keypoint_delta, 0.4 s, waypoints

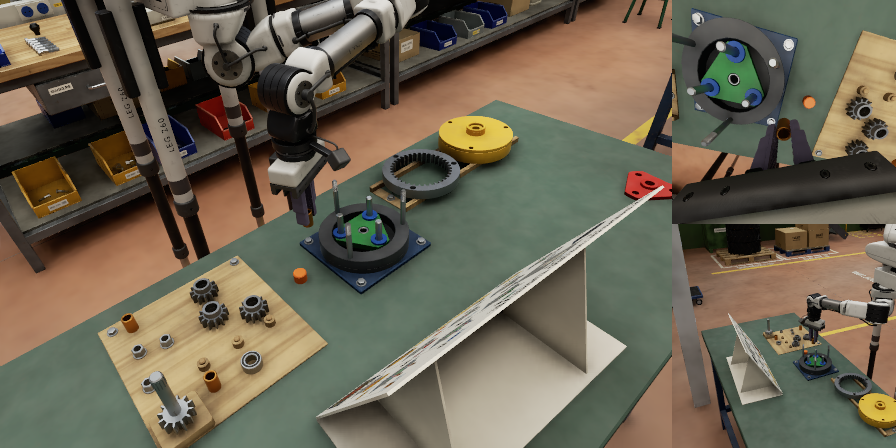R -89 482 629, 1 100 0, -40 0 -92, 18. Base. Camera 591, -5 63 78, 100 8 0

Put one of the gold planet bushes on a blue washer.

R611474502497500492505500510 B500500500
